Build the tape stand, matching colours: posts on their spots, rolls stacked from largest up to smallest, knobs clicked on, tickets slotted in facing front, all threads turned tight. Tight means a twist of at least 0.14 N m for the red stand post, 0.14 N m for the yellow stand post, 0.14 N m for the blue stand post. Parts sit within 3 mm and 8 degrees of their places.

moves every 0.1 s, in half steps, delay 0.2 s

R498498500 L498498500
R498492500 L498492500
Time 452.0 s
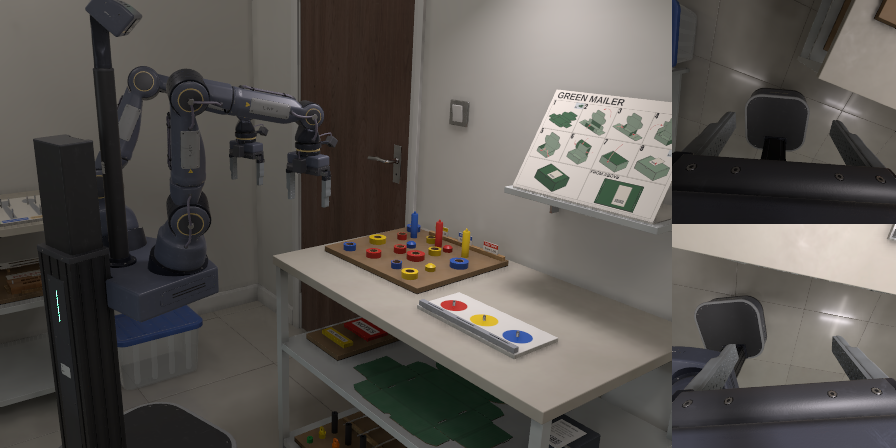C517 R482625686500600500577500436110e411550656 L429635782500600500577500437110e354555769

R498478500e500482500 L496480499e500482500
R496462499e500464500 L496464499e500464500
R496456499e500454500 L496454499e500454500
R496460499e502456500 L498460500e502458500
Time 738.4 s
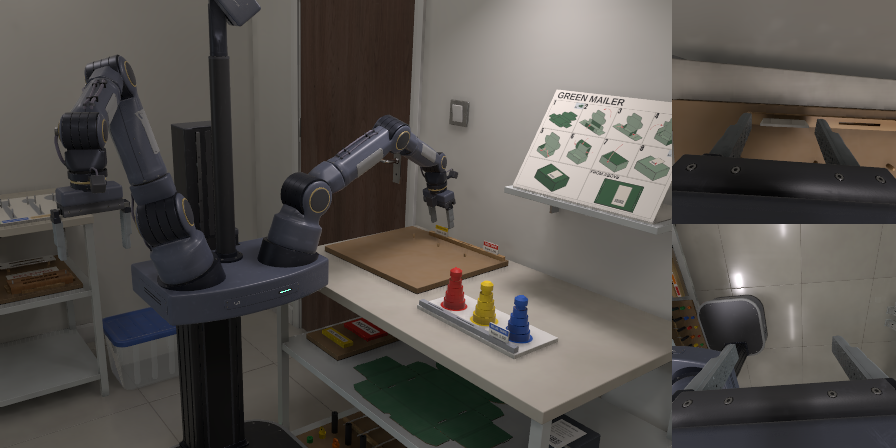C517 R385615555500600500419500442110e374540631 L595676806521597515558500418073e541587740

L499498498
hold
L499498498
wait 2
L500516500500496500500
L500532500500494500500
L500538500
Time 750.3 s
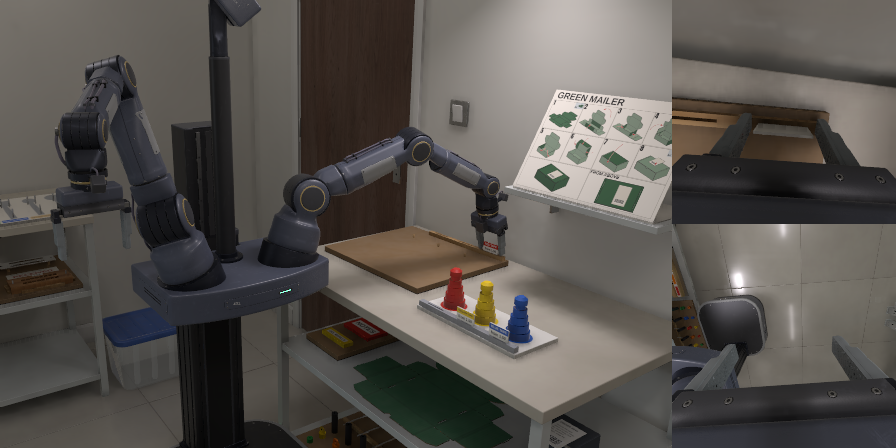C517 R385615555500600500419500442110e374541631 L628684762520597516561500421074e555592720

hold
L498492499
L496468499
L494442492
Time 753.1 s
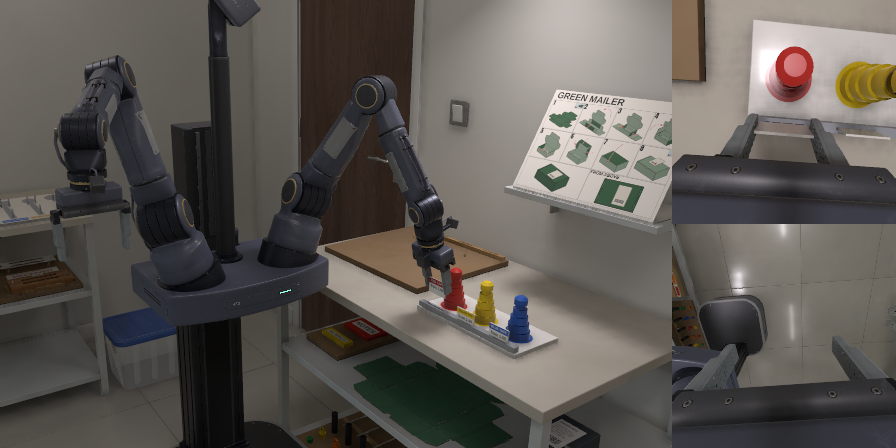C517 R385615555500600500419500442110e374541631 L568678660521596516558500418059e523551672

hold
hold
hold
L501502502499500502500
L503504505
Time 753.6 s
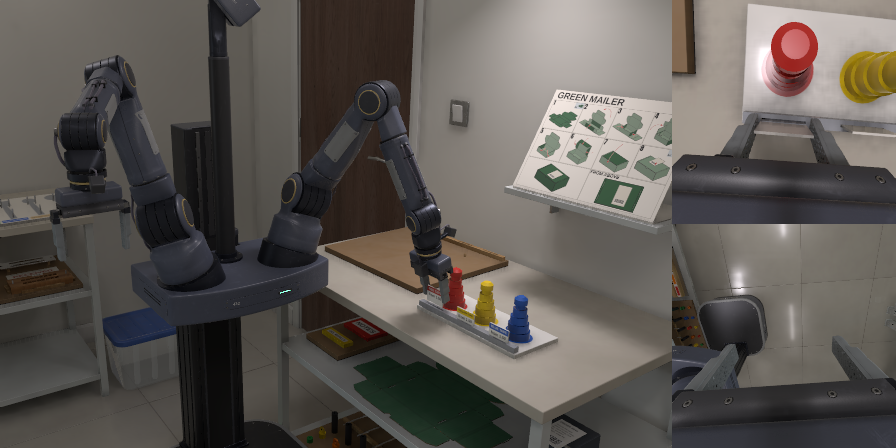C517 R385615555500600500419500442110e374541631 L567681659522596515558500418059e525554667

L501508504499500502500
L499510502
L499512502
L499510502
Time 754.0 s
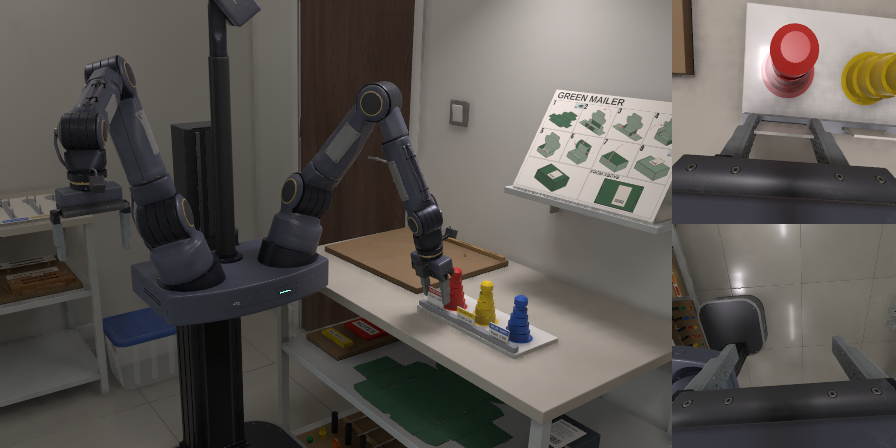C517 R385615555500600500419500442110e374541631 L568683659520597515558500418059e526555667

L499510502
L498510501
L498512501
L498508501
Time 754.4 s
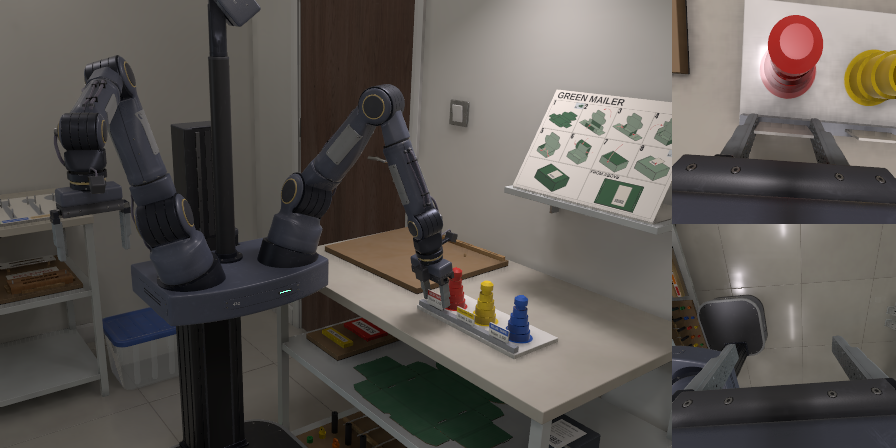C517 R385615555500600500419500442110e374541631 L568685659520597515558500418059e527557666

hold
hold
L499500502
hold
L499500502500500500511
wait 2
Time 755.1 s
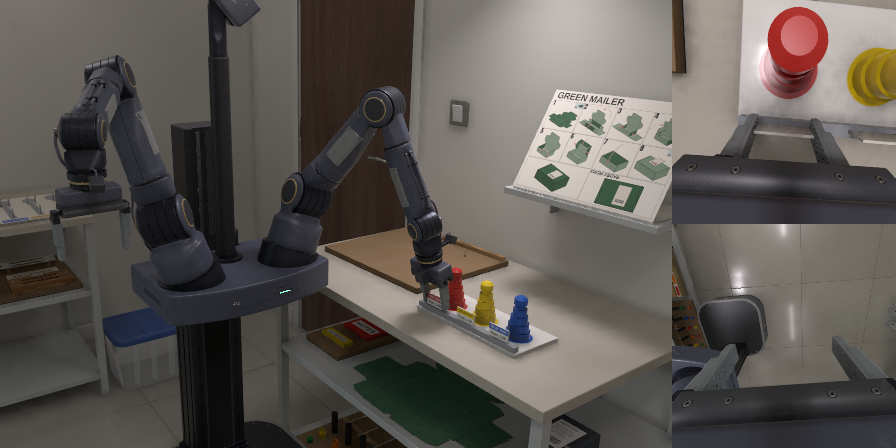C517 R385615555500600500419500442110e374541631 L568686659520597515558500418059e528558664

hold
hold
hold
L498486501
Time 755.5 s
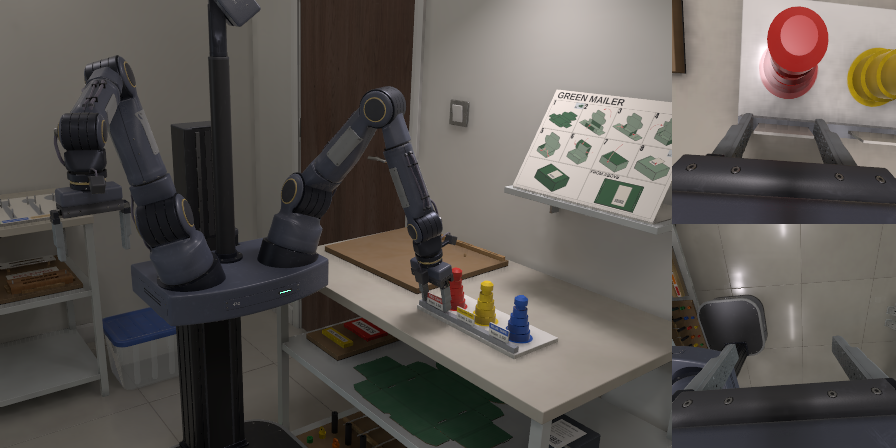C517 R385615555500600500419500442110e374541631 L568686659520597515558500418070e528558664

L498462501
L496432499
L490406493
L474396482500500500540e445450577
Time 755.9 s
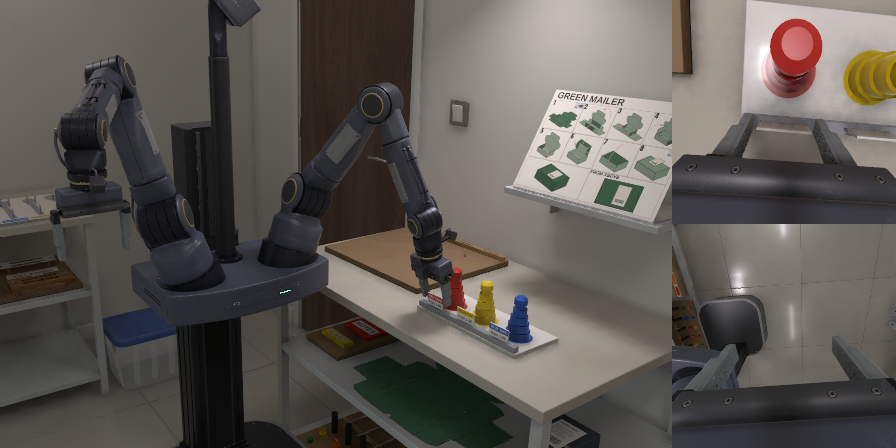C517 R385615555500600500419500442110e374541631 L567681659520597515558500418070e526556666

L455396470
L448414465
L452432466
L465458477
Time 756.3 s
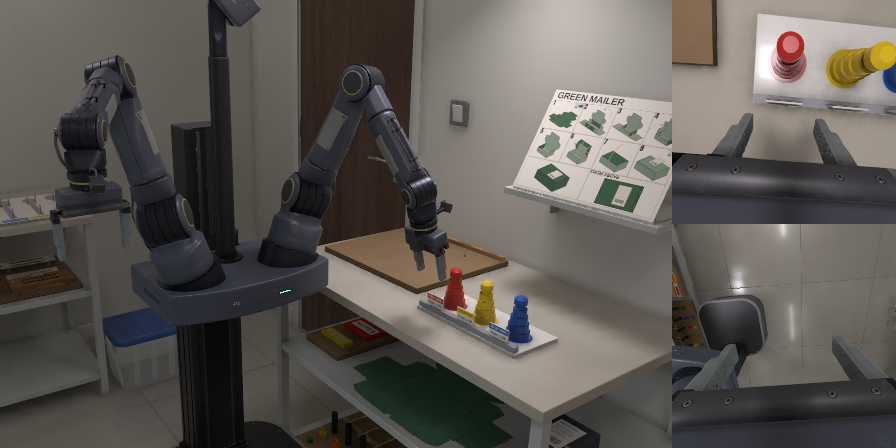C517 R385615555500600500419500442110e374541631 L561661654521597514557500418070e516546681

L482480490
L496496499
hold
hold
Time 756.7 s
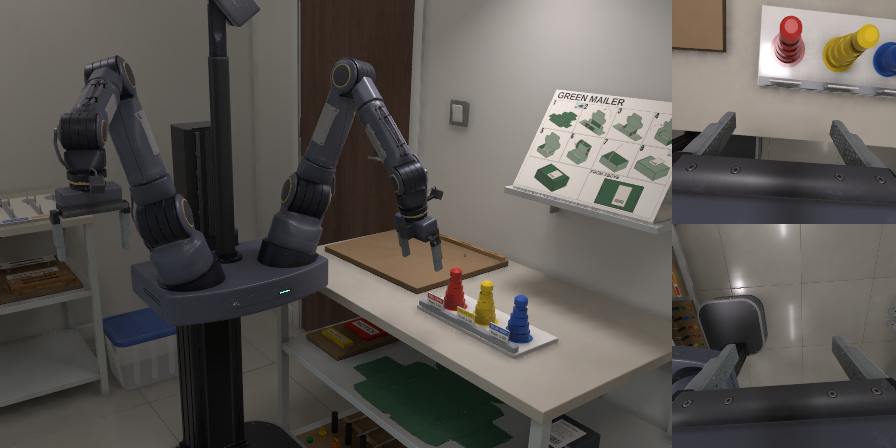C517 R385615555500600500419500442110e374541631 L555654650520597515558500418110e510543687

hold
hold
hold
hold
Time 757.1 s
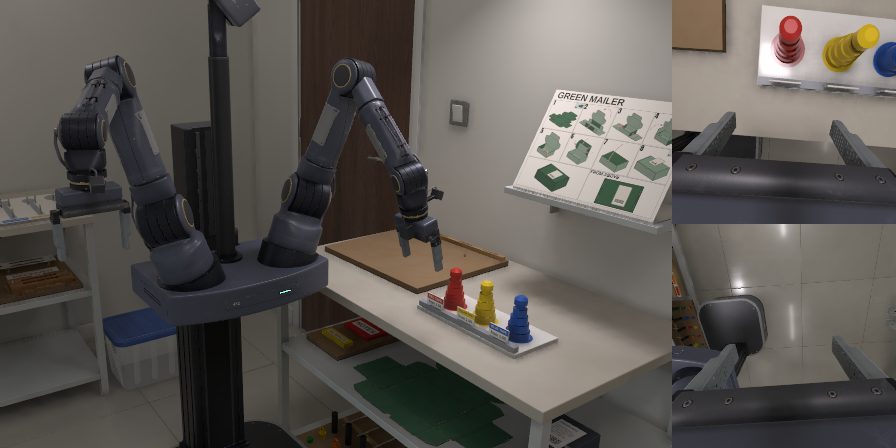C517 R385615555500600500419500442110e374541631 L555654650520597515558501418110e511543687

hold
hold
hold
hold
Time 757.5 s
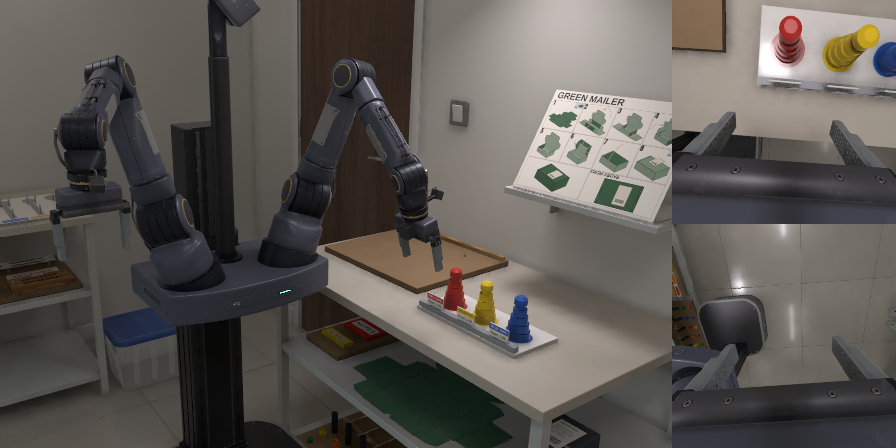C517 R385615555500600500419500442110e374541631 L555654650520597515558501418110e511543687

done
